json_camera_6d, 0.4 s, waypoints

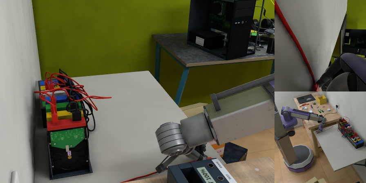R 207 203 956, 73 59 34, -11 -39 91, 0, tips 15 38 121, 16 63 122, 7 33 79, -8 30 72, -17 30 62. Base. Camera 604, 2 -90 -43
{"arm": {"position": [0.207, 0.203, 0.956], "rotation": [-0.674, 0.706, 0.218, -0.112, -0.390, 0.914], "gripper": 0.000, "thumb": [0.015, 0.038, 0.121], "index": [0.016, 0.063, 0.122], "middle": [0.007, 0.033, 0.079], "ring": [-0.008, 0.030, 0.072], "little": [-0.017, 0.030, 0.062]}, "base": [0.000, 0.000, 0.000]}

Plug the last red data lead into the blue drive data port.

{"arm": {"position": [0.208, 0.177, 0.942], "rotation": [-0.675, 0.706, 0.214, -0.112, -0.385, 0.916], "gripper": 0.000, "thumb": [0.015, 0.040, 0.120], "index": [0.017, 0.055, 0.121], "middle": [0.007, 0.031, 0.074], "ring": [-0.008, 0.028, 0.065], "little": [-0.016, 0.031, 0.059]}, "base": [0.000, 0.000, 0.000]}
